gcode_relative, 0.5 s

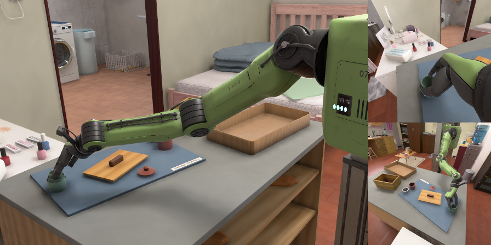R 511 -713 72, 58 -25 -77, -40 -92 0, 23, tips 15 21 124, 15 72 125, 6 45 63, -10 42 56. Base. Camera 753 397 608, -51 -79 -35, -83 56 -5

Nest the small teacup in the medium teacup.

G91 G1 X-0.1 Y0.5 Z-3.0 A-0.1 B0.1 C0.2 S7.3
M100 (thumb) 0.0 -2.9 0.5
M100 (index) -0.7 2.8 0.6
